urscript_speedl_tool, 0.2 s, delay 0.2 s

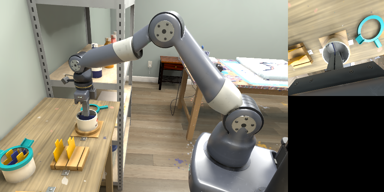R -218 449 659, 0 100 0, 1 0 100, 1. Camera 536, 3 47 88, 100 -6 0

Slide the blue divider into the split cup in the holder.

speedl(in_tool([0.000, -0.002, 0.001, 0.00, 0.00, 0.00]), a=5)
rq_move(218)
